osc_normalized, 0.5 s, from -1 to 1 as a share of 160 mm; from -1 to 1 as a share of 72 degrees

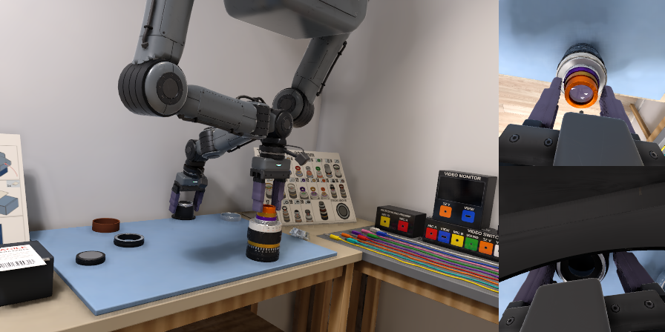R 490 -91 46, 26 0 -97, -1 -100 0, 82. L 68 -52 144, 0 0 -100, -1 -100 0, 55. Base. Camera -604 655 334, 73 -68 -10, -68 -73 9

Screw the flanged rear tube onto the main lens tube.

[0.000, 0.000, 0.000, 0.000, 0.000, 0.000, -0.10, 0.000, 0.000, 0.000, 0.000, 0.000, 0.000, -0.17, 0.000, 0.000, 0.000]
